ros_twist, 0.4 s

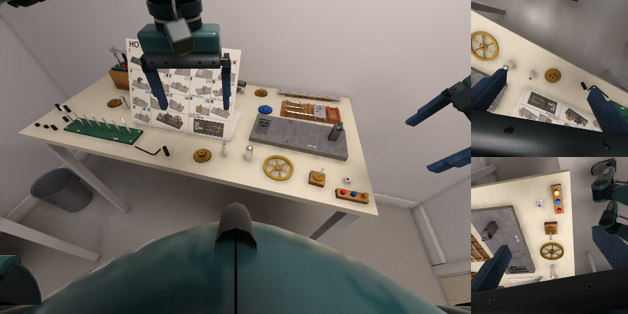R 358 -376 230, 13 21 -97, -98 20 -8, 110. L 409 79 285, 0 0 -100, 0 100 0, 110. Base. Head 0 50. Camera 106 0 483, 64 0 -77, 0 -100 0

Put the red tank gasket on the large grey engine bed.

right_twist: {linear: {x: 0.044, y: 0.081, z: -0.005}, angular: {x: -0.10, y: 0.05, z: -0.35}}
right_gripper: {position: 0.110}
left_twist: {linear: {x: 0.000, y: 0.000, z: 0.000}, angular: {x: 0.00, y: 0.00, z: 0.00}}
left_gripper: {position: 0.110}
cmd_vel: {linear: {x: 0.000, y: 0.000}, angular: {z: 0.000}}
head: {pan: 0.00, tilt: 0.00}
